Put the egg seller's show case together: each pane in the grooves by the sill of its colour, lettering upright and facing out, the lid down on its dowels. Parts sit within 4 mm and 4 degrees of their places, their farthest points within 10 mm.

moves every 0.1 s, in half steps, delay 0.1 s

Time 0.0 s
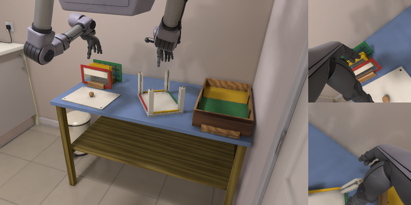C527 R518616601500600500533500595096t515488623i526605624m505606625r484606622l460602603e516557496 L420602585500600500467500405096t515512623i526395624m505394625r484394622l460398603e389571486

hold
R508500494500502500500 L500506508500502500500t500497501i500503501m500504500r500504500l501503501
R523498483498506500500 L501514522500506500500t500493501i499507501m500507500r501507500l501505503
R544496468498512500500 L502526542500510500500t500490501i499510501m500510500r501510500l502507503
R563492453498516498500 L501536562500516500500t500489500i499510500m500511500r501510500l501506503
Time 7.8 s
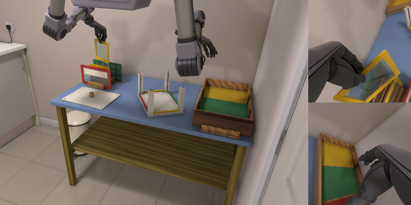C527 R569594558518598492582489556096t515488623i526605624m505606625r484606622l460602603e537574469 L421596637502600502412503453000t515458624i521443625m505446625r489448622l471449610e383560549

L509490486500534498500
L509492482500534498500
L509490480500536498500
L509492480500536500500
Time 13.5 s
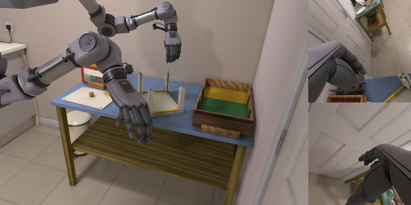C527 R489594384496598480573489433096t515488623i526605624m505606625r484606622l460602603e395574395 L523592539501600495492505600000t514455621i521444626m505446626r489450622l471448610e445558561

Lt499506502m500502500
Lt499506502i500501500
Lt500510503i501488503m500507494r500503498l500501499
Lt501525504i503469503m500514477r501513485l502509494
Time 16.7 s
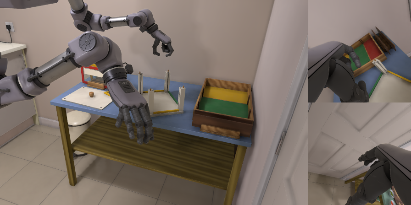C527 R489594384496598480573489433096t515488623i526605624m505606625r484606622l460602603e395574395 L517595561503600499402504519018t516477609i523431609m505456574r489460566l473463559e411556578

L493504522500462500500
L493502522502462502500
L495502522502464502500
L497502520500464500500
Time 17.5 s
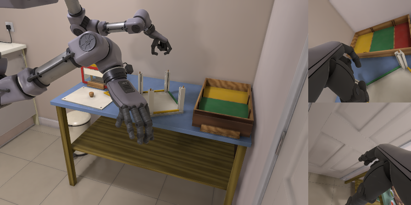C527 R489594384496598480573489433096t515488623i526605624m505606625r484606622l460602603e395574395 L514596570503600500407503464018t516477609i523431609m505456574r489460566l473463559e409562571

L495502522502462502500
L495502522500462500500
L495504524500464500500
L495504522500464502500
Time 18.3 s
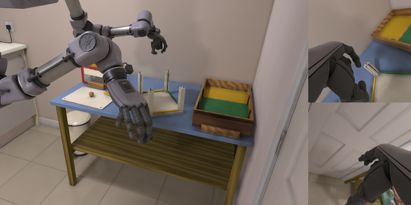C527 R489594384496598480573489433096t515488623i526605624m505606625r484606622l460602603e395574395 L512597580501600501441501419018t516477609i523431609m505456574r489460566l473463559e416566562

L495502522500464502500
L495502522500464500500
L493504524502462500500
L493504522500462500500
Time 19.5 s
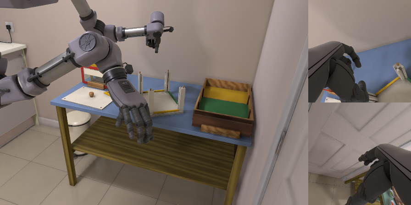C527 R489594384496598480573489433096t515488623i526605624m505606625r484606622l460602603e395574395 L508599594500600500520500402018t516477609i523431609m505456574r489460566l473463559e432564559

L500500504
hold
L500500500500500500500
hold
L500500504500494500500
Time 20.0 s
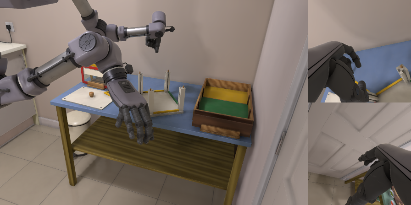C527 R489594384496598480573489433096t515488623i526605624m505606625r484606622l460602603e395574395 L508599595500600500523500403018t516477609i523431609m505456574r489460566l473463559e433564559

L498502508500486500500
hold
L498500502500496500500
hold
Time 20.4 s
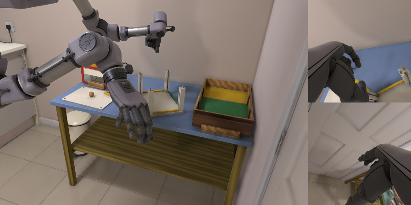C527 R489594384496598480573489433096t515488623i526605624m505606625r484606622l460602603e395574395 L507599596500600500529500404018t516477609i523431609m505456574r489460566l473463559e434563559

hold
hold
B502495507
B505484520
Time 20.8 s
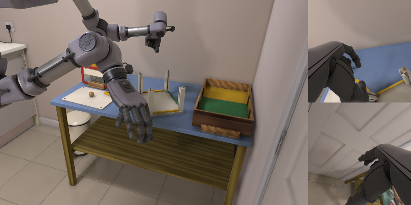C527 R489594384496598480574489433096t515488623i526605624m505606625r484606622l460602603e395574394 L506599596500600500530500405018t516477609i523431609m505456574r489460566l473463559e434563559

B509472535
B513461548
B517453559
B520448566
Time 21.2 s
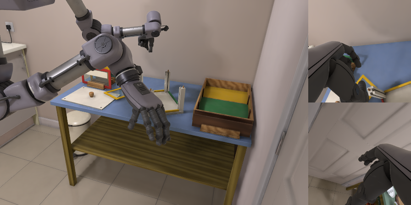C527 R504594382499598480582489444096t515488623i526605624m505606625r484606622l460602603e409574380 L492599595500600500543500410018t516477609i523431609m505456574r489460566l473463559e425563548

B522444572
B521445571
B521446569
B519451563
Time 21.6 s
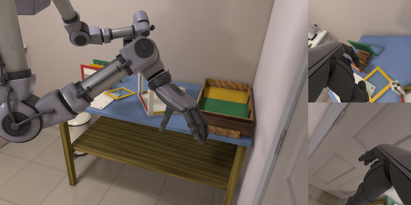C527 R528594383503598480592489463096t515488623i526605624m505606625r484606622l460602603e436574361 L470599588500600500561500421018t516477609i523431609m505456574r489460566l473463559e415563529

B516458554
B512467542
B508477530
B503490514
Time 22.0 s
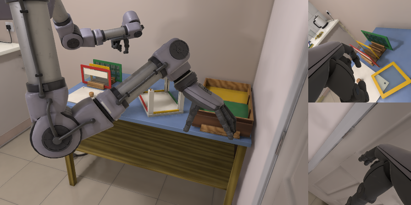C527 R543594386506598481596489475096t515488623i526605624m505606625r484606622l460602603e454574352 L458599582500600500571500430018t516477609i523431609m505456574r489460566l473463559e411563516

hold
hold
hold
hold
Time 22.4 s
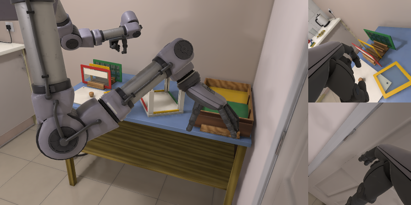C527 R543594387506598481596489476096t515488623i526605624m505606625r484606622l460602603e455574352 L457599582500600500572500430018t516477609i523431609m505456574r489460566l473463559e411563515

hold
R500502500 L500502500
R500512500e500512500 L500512500e500512500
R500528500e500528500 L500528500e500528500
R500542500e498540500 L500542500e500540500
R500550500e496542502 L500550500e500544498
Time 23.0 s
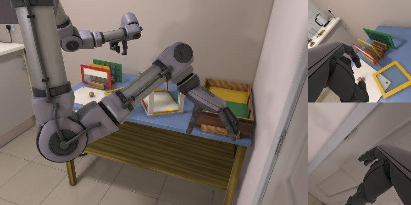C527 R543599387506598481596489476096t515488623i526605624m505606625r484606622l460602603e455579352 L457603582500600500572500430018t516477609i523431609m505456574r489460566l473463559e411568515

R500548500e496542500 L500548500e500542498
R500544500e498542500 L500544500e500542498
R500540500e500542500 L500540500e500542500
R500540500e500542500 L500540500e500542500
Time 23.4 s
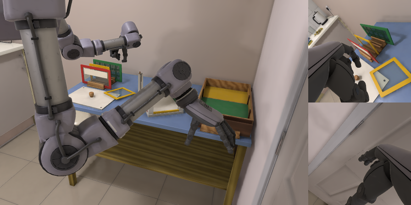C527 R543609387506598481596489476096t515488623i526605624m505606625r484606622l460602603e454589352 L457613582500600500572500430018t516477609i523431609m505456574r489460566l473463559e411578515

R500536500e502540500 L500536500e500540502
R500526500e506538498 L500526500e500536504
hold
hold
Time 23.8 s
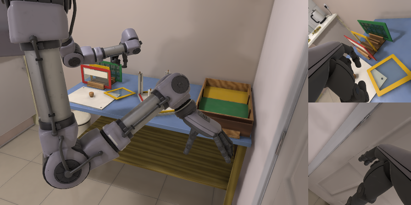C527 R543616387506598481596489476096t515488623i526605624m505606625r484606622l460602603e455596352 L457620582500600500572500430018t516477609i523431609m505456574r489460566l473463559e411585515

hold
hold
hold
L500518500
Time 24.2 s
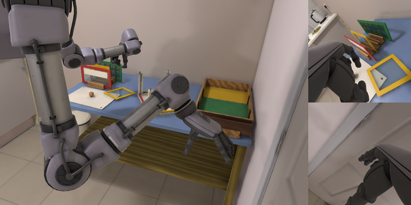C527 R543615387506598481596489476096t515488623i526605624m505606625r484606622l460602603e455596352 L457620582500600500572500430018t516477609i523431609m505456574r489460566l473463559e411584515

L500538500502500502500
L500562498506500504500
L500580496508500506500
L498592496508500506500
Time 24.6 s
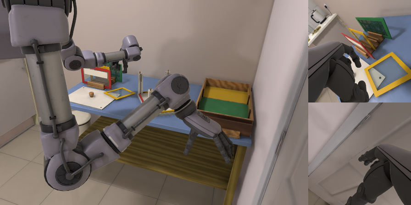C527 R543616387506598481596489476096t515488623i526605624m505606625r484606622l460602603e455596352 L457632582497600503572504431018t516477609i523431609m505456574r489460566l473463559e414587510

L498594498508500506500
L500592498508500506500
L502582496506500506500
L500566498
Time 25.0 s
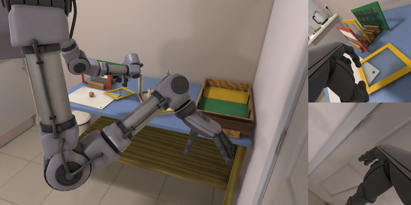C527 R543616387506598481596489476096t515488623i526605624m505606625r484606622l460602603e455596352 L457652582491599507571511431018t516477609i523431609m505456574r489460566l473463559e421588505

L500554500502500500500
L500548502
L500546500
L500540500
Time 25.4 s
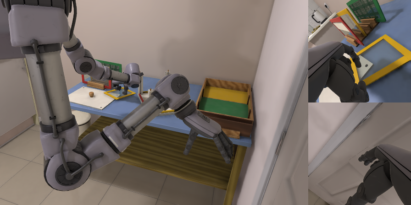C527 R543616387506598481596489476096t515488623i526605624m505606625r484606622l460602603e455596352 L457663582491599508571512431018t516477609i523431609m505456574r489460566l473463559e428587505

L500532500
L500518500
hold
hold
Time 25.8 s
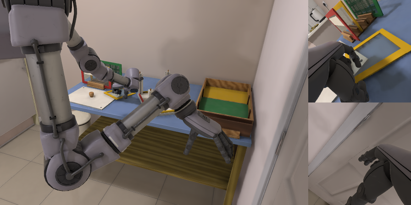C527 R543616387506598481596489476096t515488623i526605624m505606625r484606622l460602603e455596352 L457668582491599508571512431018t516477609i523431609m505456574r489460566l473463559e431585506

hold
hold
L500500502
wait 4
L500506502
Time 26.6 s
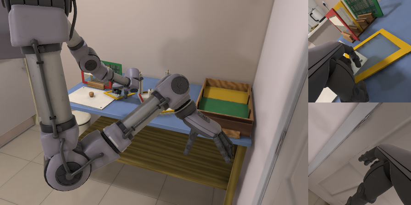C527 R543616387506598481596489476096t515488623i526605624m505606625r484606622l460602603e455596352 L457668582491599508571512431018t516477609i523431609m505456574r489460566l473463559e431585506

L500510500
L500510500
L500512500
L500512500
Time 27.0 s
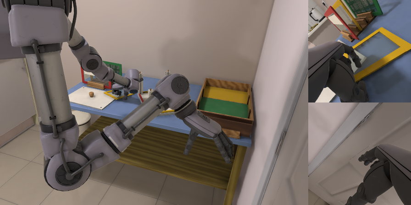C527 R543616387506598481596489476096t515488623i526605624m505606625r484606622l460602603e455596352 L456670582491599508571512431018t516477609i523431609m505456574r489460566l473463559e434584506

L502512500
L500512498
L500500500
L500498498i500499502
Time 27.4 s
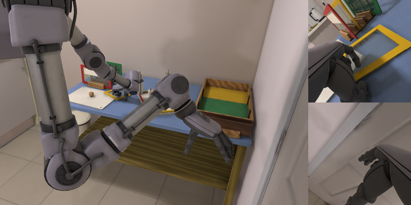C527 R543616387506598481596489476096t515488623i526605624m505606625r484606622l460602603e455596352 L457671582491599508572512431017t516477609i523431609m505456574r489460566l473463559e435583507

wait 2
Li500499501
hold
Lt500498500i500501501
Lt500495499i500504500
Li500505500
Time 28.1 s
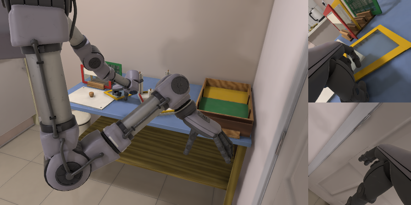C527 R543616387506598481596489476096t515488623i526605624m505606625r484606622l460602603e455596352 L457671582491599508571512431017t516476609i523431609m505456574r489460566l473463559e435583507

Li500505500
Lt500498500i500505500
Li500504500
Lt500498500i500504500
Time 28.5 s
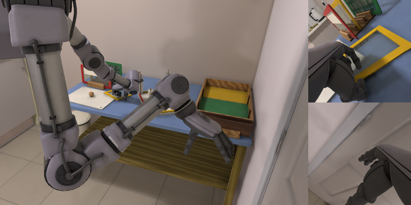C527 R543616387506598481596489476096t515488623i526605624m505606625r484606622l460602603e455596352 L457671582491599508571512431009t516472608i522437609m505456574r489460566l473463559e435583507

Lt500503500i500504500
Li500504501
Li500504501
L500502498i500504501
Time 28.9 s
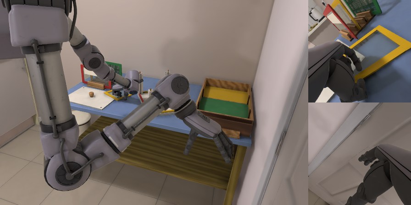C527 R543616387506598481596489476096t515488623i526605624m505606625r484606622l460602603e455596352 L457671582491599508571512431009t516473608i522442609m505456574r489460566l473463559e435583507

Li500504500
Li500504500
Li500504500
Lt500497499i500501499
